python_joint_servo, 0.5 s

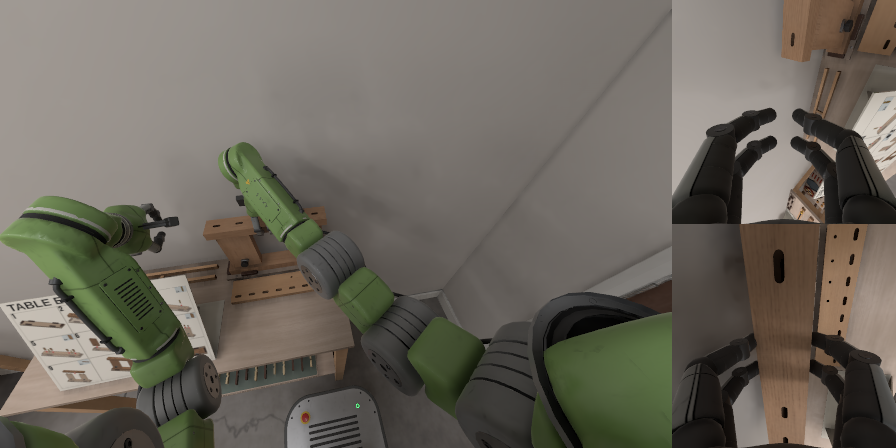R joints -33 45 40 25 131 124 -12, 627 123 1118, 19 0 -98, -98 0 -19, 52, tips 18 -34 146, 18 35 146, -18 35 146, -18 -34 146. L joints 20 -18 76 94 128 137 116, 515 357 1256, 66 24 -71, -72 -4 -69, 17, tips 18 16 147, 18 -17 146, -18 -16 146, -18 16 146. Torso joints 813. Base. Camera 112 -11 1657, 65 -12 -75, -17 -98 0
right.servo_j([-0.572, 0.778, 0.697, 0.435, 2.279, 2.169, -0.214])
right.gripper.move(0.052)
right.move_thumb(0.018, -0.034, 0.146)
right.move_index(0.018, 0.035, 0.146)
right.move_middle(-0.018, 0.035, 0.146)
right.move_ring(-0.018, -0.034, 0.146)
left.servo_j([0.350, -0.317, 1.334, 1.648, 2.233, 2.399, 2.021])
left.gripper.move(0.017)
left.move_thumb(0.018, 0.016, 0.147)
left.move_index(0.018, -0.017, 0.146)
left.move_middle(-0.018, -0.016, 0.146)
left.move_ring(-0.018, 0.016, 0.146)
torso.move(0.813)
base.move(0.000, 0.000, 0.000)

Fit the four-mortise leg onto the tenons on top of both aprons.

right.servo_j([-0.572, 0.766, 0.684, 0.449, 2.290, 2.150, -0.202])
right.gripper.move(0.038)
right.move_thumb(0.018, -0.004, 0.136)
right.move_index(0.019, -0.009, 0.128)
right.move_middle(-0.017, -0.009, 0.127)
right.move_ring(-0.017, 0.008, 0.129)
left.servo_j([0.350, -0.319, 1.334, 1.649, 2.233, 2.399, 2.020])
left.move_thumb(0.018, 0.017, 0.146)
